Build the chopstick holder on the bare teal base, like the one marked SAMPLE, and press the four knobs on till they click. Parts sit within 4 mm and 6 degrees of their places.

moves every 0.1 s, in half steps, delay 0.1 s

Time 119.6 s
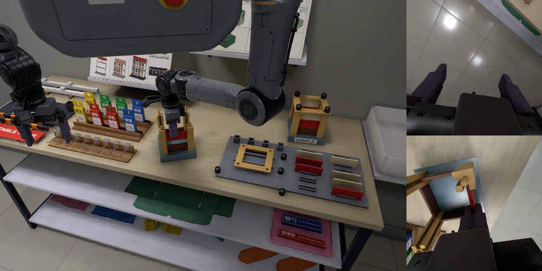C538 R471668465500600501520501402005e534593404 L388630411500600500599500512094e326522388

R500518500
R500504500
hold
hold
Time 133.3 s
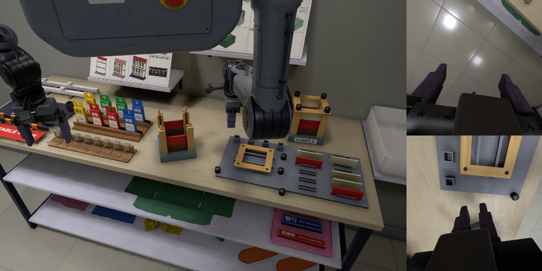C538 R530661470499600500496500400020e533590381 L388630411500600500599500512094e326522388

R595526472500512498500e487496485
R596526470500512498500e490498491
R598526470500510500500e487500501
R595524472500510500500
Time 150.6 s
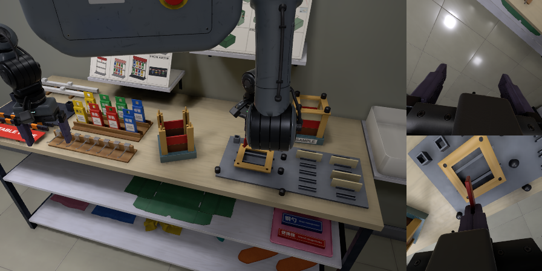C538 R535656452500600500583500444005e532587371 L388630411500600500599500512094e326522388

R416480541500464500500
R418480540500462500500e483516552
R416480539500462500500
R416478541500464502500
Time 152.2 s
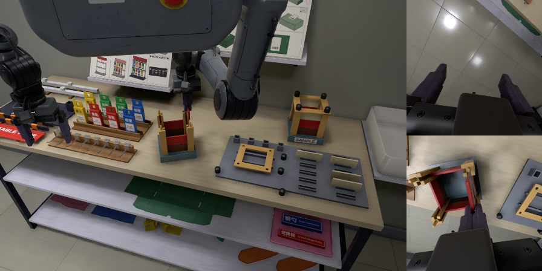C538 R484645478500600500598500520005e519592403 L388630411500600500599500512094e326522388

R500526500
R501526502
R500522502502502500500
R498520500
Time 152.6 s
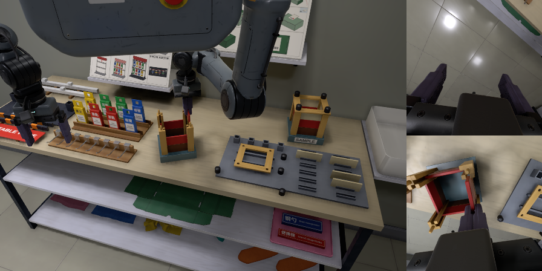C538 R484651478500600501598500519005e525592406 L388630411500600500599500512094e326522388

R500518498
hold
R500502502
hold
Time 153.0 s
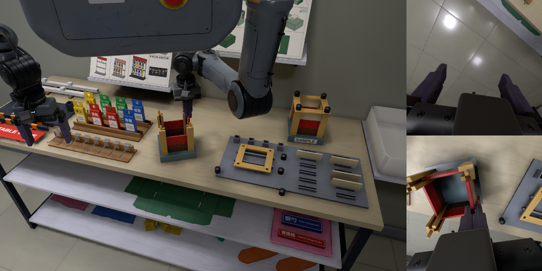C538 R484653478500600501598500519005e528592407 L388630411500600500599500512094e326522388

hold
R500522500
R500546500e542498539
R500560500e552494548
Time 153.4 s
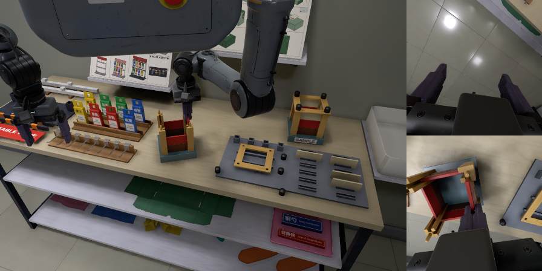C538 R484658478500600501598500519005e533592412 L388630411500600500599500512094e326522388

R500566500
R500556498
R502538500
R500518500500500500500
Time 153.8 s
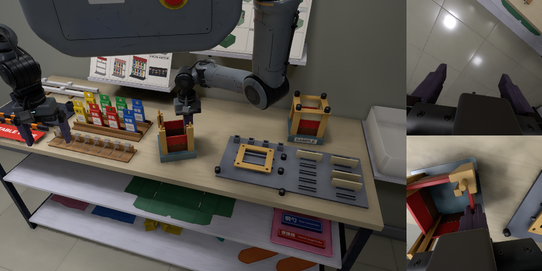C538 R484670478500600500598500519005e540591419 L388630411500600500599500512094e326522388

hold
R500504500
hold
hold
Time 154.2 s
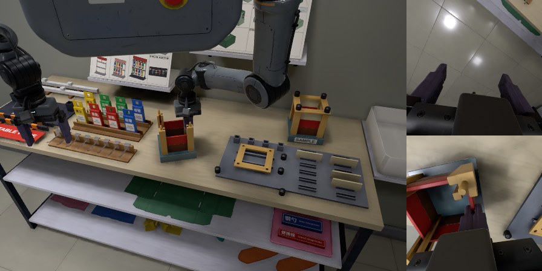C538 R484671478500600500598500519005e540590419 L388630411500600500599500512094e326522388

R500500500
hold
hold
hold
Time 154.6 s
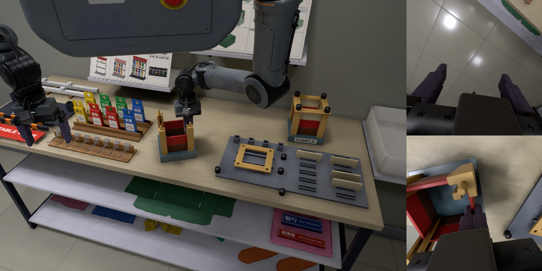C538 R484671478500600500598500519005e540591419 L388630411500600500599500512094e326522388

R500500500500500500512
hold
hold
hold
hold
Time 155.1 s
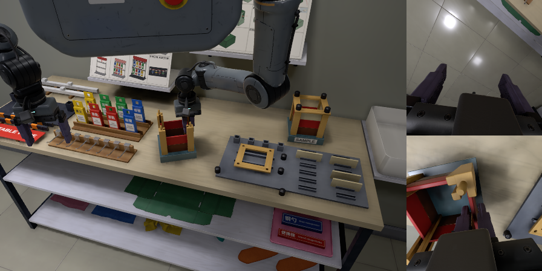C538 R484671478500600500598500519017e540591419 L388630411500600500599500512094e326522388

hold
R498474500500500500503
R500444500
R505420497500502500500
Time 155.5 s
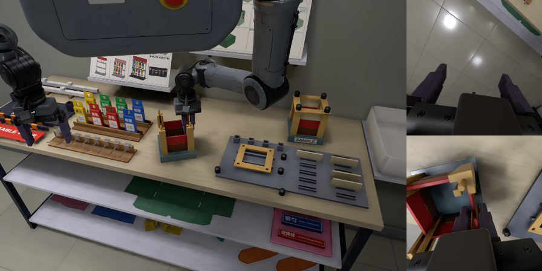C538 R484662478500600501598500519020e538591416 L388630411500600500599500512094e326522388

R520414493500508500500
R549444483500522500500
R576482473499532498500
R590506470499536498500
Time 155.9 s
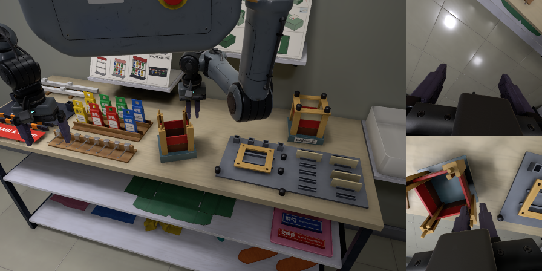C538 R494652475500600500600500504020e528593400 L388630411500600500599500512094e326522388

R587516472500536500500
R585518471500536500500
R585518471500536500500
R583518473500536500500
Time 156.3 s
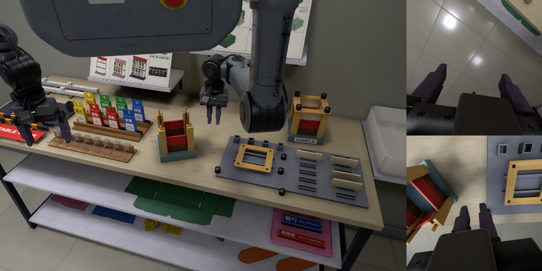C538 R515656467500600500596501473020e535592388 L388630411500600500599500512094e326522388

R585516473500536500500
R585516471500536500500e523492466
R585518471500536498500e522490470
R587518474500536498500e514490468
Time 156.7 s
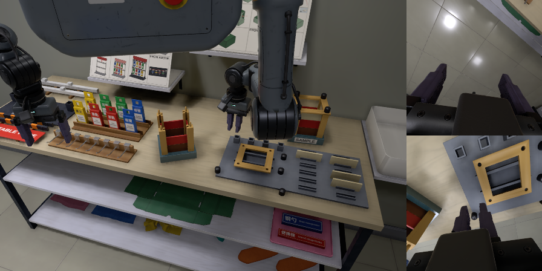C538 R532660462500600500587500451020e539590380 L388630411500600500599500512094e326522388

R583518471500536500500e505492472
R583516471500536500500e503492478
R585516473500536500500
R585516473500536500500
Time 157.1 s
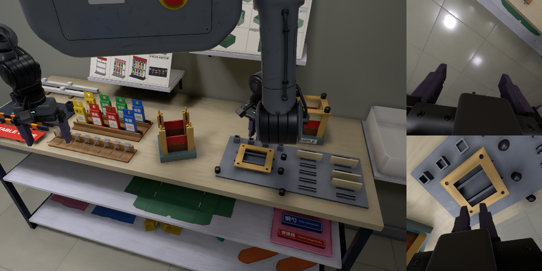C538 R551664456500600500570501429020e539588375 L388630411500600500599500512094e326522388

R583518471500536500500
R583518471499536498500
R585516471499536498500
R587516474500536500500e510502509
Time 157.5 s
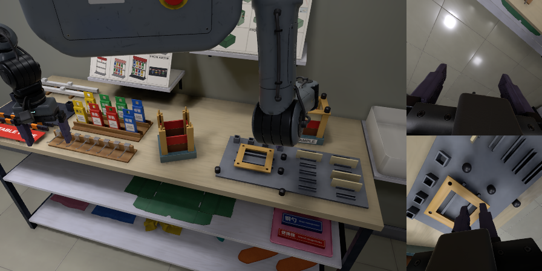C538 R569667449500600500547500412020e539588375 L388630411500600500599500512094e326522388

R585518473500536500500
R585516473500536498500
R583516473500536500500
R585516471500534500500
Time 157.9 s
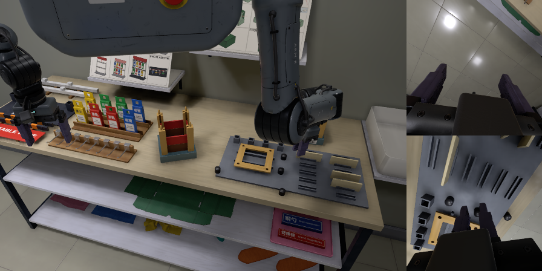C538 R588671443499600500521500402020e542589379 L388630411500600500599500512094e326522388

R585516473500534498500
R585516471500536498500
R585516471500536500500
R585516473498536500500e547494520
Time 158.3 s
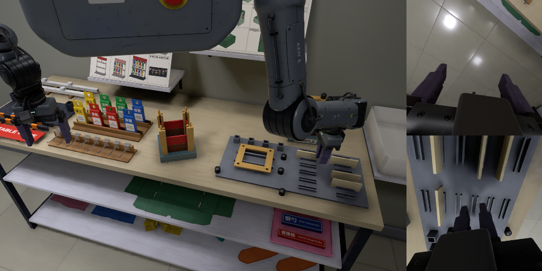C538 R607675436499600500494500400020e549589383 L388630411500600500599500512094e326522388

R580516474498534500500
R567512477500528500500
R547508485500520498500
R524504494500512498500
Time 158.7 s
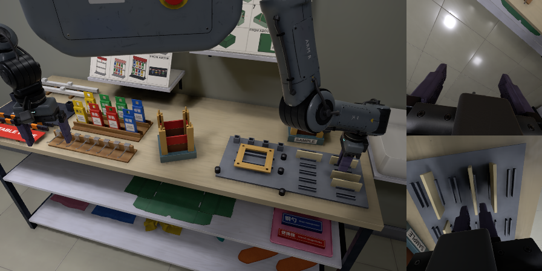C538 R622678432500600500473500404020e558587387 L388630411500600500599500512094e326522388

R507502498
hold
hold
R499516498
R499532498
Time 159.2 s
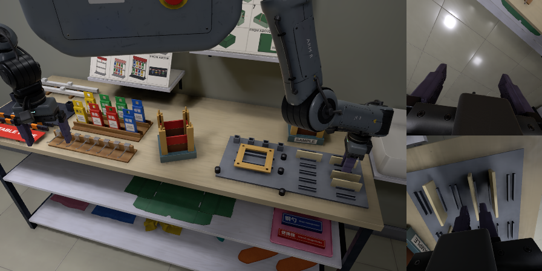C538 R623679432500600500471500404020e559587387 L388630411500600500599500512094e326522388

R497536497
R496532499
R498518500
hold
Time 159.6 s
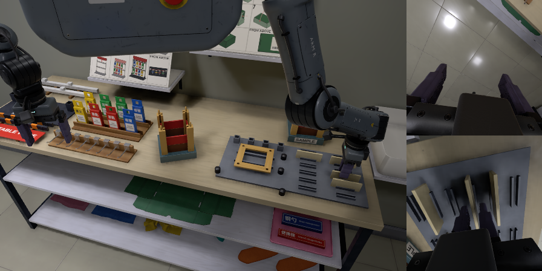C538 R622686431500600500471500404020e561587388 L388630411500600500599500512094e326522388

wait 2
R500500498500500500480
hold
R500500500
hold
